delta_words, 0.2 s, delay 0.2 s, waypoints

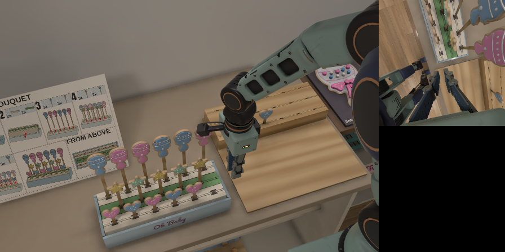R 84 917 637, -1 100 1, -32 -1 95, 15. Base. Camera 1095, -3 76 65, 100 3 0

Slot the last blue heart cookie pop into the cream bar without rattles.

R right 47 down 5 away 85 tipright 1 open 3 B500500500
